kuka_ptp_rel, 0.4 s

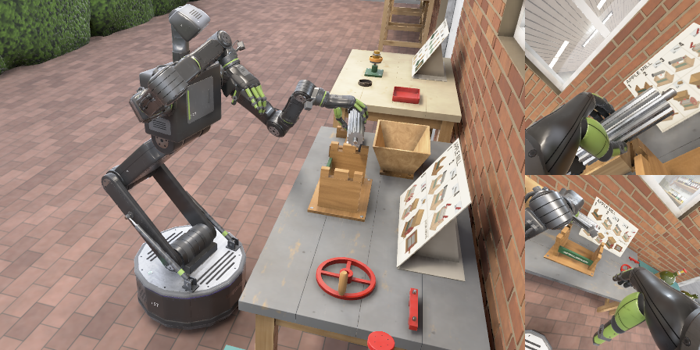R joints 123 31 -76 122 -87 102 -89, 356 -63 349, 0 0 -100, 100 0 0, 96, tips 15 -12 123, 21 106 124, 4 106 125, -13 107 122, -28 104 102. L joints 51 12 -24 101 -14 -85 31, 649 203 258, 54 22 -81, -79 -21 -58, 50, tips 17 -10 125, 22 -75 125, 4 -75 125, -13 -75 122, -27 -73 109. Torso joints 313. Base. Camera 1155 -1330 925, -44 75 -49, 86 51 2

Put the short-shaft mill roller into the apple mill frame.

R: PTP_REL {A1 0.14, A2 -0.06, A3 0.09, A4 -0.09, A5 0.15, A6 0.09, A7 -0.01}
L: PTP_REL {A1 7.26, A2 -1.94, A3 -13.02, A4 -12.18, A5 -0.04, A6 1.78, A7 12.84}
L: GRIP(35.5)
L: SET_thumb({thumb_x -1.7, thumb_y -0.1, thumb_z 0.0})
L: SET_little({little_x 1.0, little_y -0.5, little_z 1.1})
SET_torso({t1 -0.9})
